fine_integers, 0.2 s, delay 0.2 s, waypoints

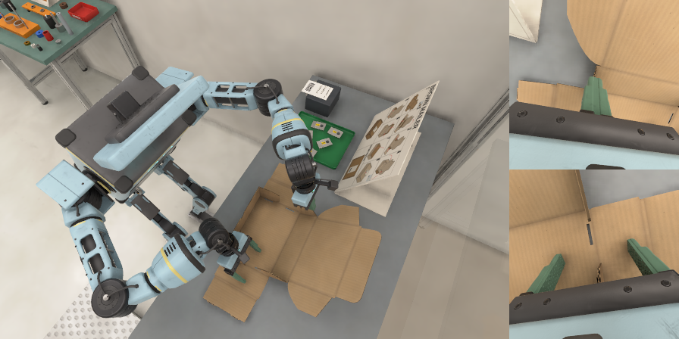R 597 -96 838, 47 6 -88, 13 -99 0, 100. L 679 161 917, 27 2 -96, 11 -99 1, 0. Base. Camera 814 -254 1864, -34 39 -86, 82 56 -7
59741,-9631,83793,-30068,-1875,-7583,9972,67870,16123,91654,-30989,-1664,-4242,0,0,0,0

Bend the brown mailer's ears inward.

59772,-9645,82294,-29984,-1757,-7196,9998,64659,15687,91667,-30949,-1674,-3913,36,-54,42,3
